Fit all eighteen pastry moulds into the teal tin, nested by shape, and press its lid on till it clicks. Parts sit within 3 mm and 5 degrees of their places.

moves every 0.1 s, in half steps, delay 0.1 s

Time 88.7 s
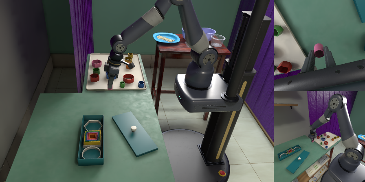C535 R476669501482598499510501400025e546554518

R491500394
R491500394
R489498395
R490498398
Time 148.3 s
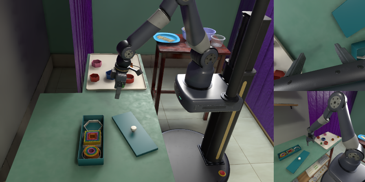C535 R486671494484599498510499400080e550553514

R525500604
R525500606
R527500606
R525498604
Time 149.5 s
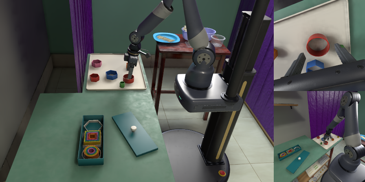C535 R499678552486599498510500400080e553550541

R502500502500500498500
hold
R500500500
R500504500
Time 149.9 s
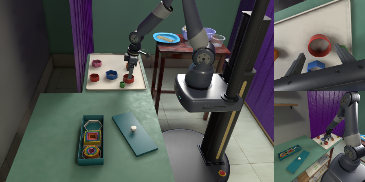C535 R499678552486599498510500400080e553550542

R498512500
R498520500500500502500
R498524498
R502524500
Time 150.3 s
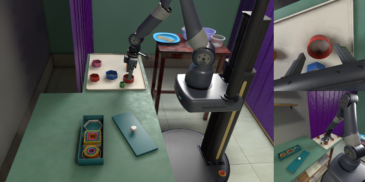C535 R499681552486599498510500400080e551551542

R502516500
R502508500
hold
hold
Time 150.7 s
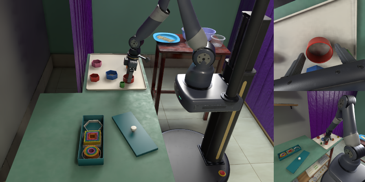C535 R499685552486599498510500400080e548553543

R500500500500500500482
hold
hold
hold
hold
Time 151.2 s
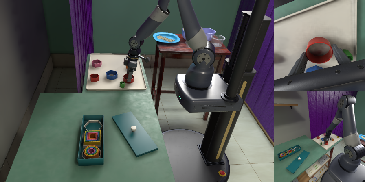C535 R499685552486599498510500400066e547553543

hold
R502496502
R502486502
R500474500
R500454494
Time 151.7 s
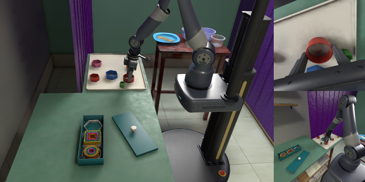C535 R499683552486599498510500400065e548553543

R497440484
R490446455500498500500
R482462425500496500500
R478476407500492500500
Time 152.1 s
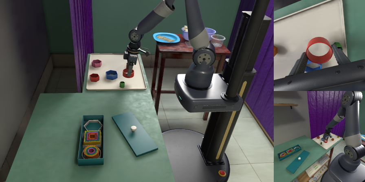C535 R498673547486599499510500401065e557548539

R478488403498490500500
R478494399498488502500
R476498400498488500500
R478500397498486500500
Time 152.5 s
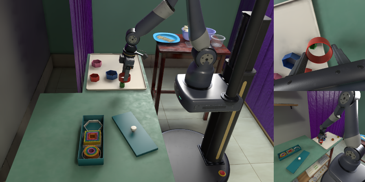C535 R493669526485599498517500401065e557547530

R478500399498482500500
R478500397498480500500
R476500400498482500500
R476500402500480500500
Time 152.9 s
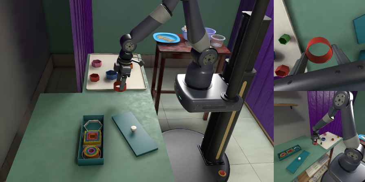C535 R488669503486599496530500404065e553550520

R478500399500478500500
R478500399498480502500
R478498401498480502500
R478498399498478500500
